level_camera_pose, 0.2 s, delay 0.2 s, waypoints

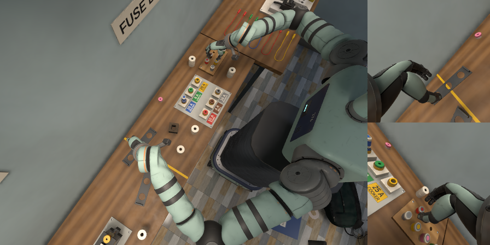R 162 744 575, 0 100 1, -92 0 39, 31, tips 12 17 105, 18 61 105, 3 61 105. L -160 710 122, 0 100 1, 80 0 -59, 45, tips 12 -11 104, 18 -69 105, 3 -68 105. Base. Camera 860, 2 95 30, 100 -2 0
R540686394500600501408500539031t500500500i500500500m500500500 L460678280500600501580500441045t500500500i500500500m500500500 B500500500

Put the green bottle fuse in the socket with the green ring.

R554687414500600502409499542031i501500500m500501500 L460678280500600500580500441046m500499500
